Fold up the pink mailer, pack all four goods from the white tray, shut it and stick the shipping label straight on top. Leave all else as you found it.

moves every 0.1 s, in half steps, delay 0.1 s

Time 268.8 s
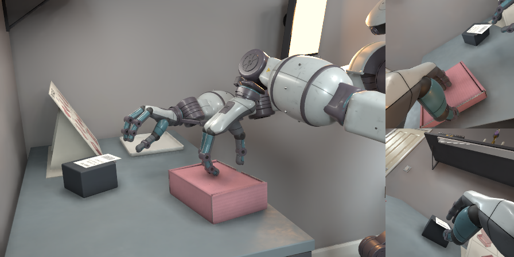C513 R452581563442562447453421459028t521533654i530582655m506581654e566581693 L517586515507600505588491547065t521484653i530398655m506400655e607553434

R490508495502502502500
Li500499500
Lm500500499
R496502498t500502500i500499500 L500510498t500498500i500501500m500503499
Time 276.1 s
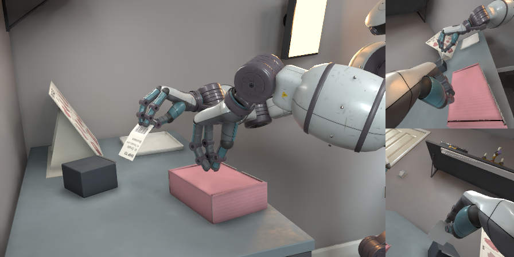C513 R469562541434557451453418468000t521550653i530565655m506567654e560587679 L508576488489599511574516434000t521449653i530434655m506437654e630560419

R580508442496510504500e501552450
R580506442496510504500e502550446
R582508442495510506500e502550442 Lt500497499
R582508442495510506500e502548438
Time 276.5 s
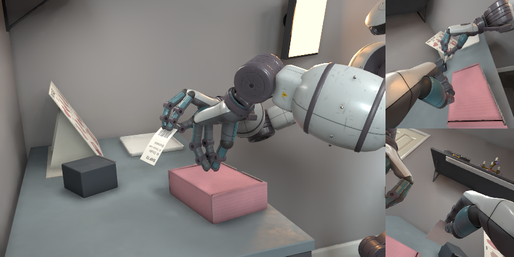C513 R486563529429553453454415474000t521550653i530565655m506567654e561598669 L508576488489599511574516434000t521449653i530434655m506437654e630560419

R580508442496508504500e505546432
R580506442496508504500e506544426
R580508444496510504500e506542424
R574512447496508504500e509538429
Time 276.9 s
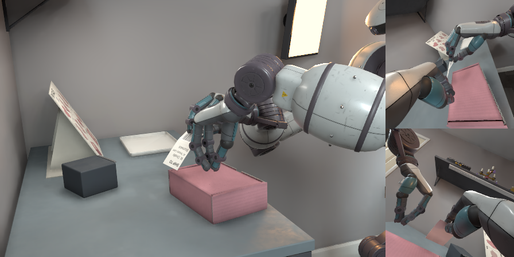C513 R503565518425549456455413480000t521550653i530565655m506567654e562608655 L508576488489599511574516434000t521449653i530434655m506437654e630560419

R554526459498506502500e515536449
R537544476498504502500e521536472 L500502504
R525550492e522534496 L494510521
R520548504e521528510 L486516541
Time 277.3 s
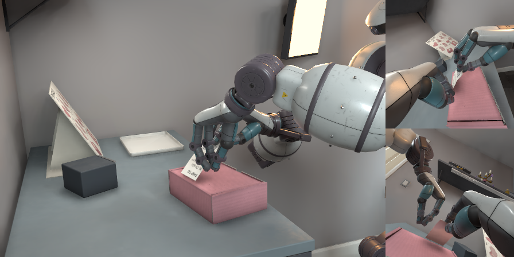C513 R514571510422547458455412484000t521550653i530565655m506567654e565617644 L508577488489599511574516434000t521449653i530434655m506437654e630560419

R515536510 L483518551
R511526509 L483520551
R508514505 L485526547
R504506500 L486530541
